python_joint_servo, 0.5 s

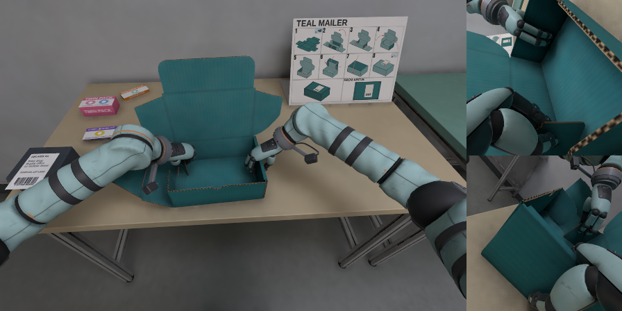R joints 59 36 -48 76 119 -82 -36, 516 -71 22, -1 7 -100, -9 99 7, 5, tips 12 31 103, 17 48 104, 4 49 104. L joints 44 46 -39 111 64 -76 10, 524 139 55, 37 20 -91, -47 88 0, 0, tips 13 -34 103, 17 -44 104, 4 -43 104. Torso joints 252. Base. Head 0 42. Camera 133 1 526, 66 0 -75, 0 -100 0
right.servo_j([1.032, 0.635, -0.831, 1.329, 2.080, -1.429, -0.624])
right.gripper.move(0.005)
right.move_thumb(0.012, 0.031, 0.103)
right.move_index(0.017, 0.048, 0.104)
right.move_middle(0.004, 0.049, 0.104)
left.servo_j([0.771, 0.806, -0.681, 1.941, 1.113, -1.319, 0.177])
left.gripper.move(0.000)
left.move_thumb(0.013, -0.034, 0.103)
left.move_index(0.017, -0.044, 0.104)
left.move_middle(0.004, -0.043, 0.104)
torso.move(0.252)
base.move(0.000, 0.000, 0.000)
head.move(-0.001, 0.734)

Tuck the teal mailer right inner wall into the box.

right.servo_j([1.046, 0.717, -0.735, 1.416, 2.245, -1.466, -0.595])
right.gripper.move(0.014)
right.move_thumb(0.012, 0.025, 0.103)
right.move_index(0.017, 0.054, 0.104)
right.move_middle(0.004, 0.054, 0.104)
left.servo_j([0.769, 0.808, -0.681, 1.945, 1.114, -1.321, 0.180])
left.move_thumb(0.019, -0.061, 0.089)
left.move_index(0.016, -0.025, 0.094)
left.move_middle(0.004, -0.036, 0.101)
base.move(0.000, 0.000, -0.001)
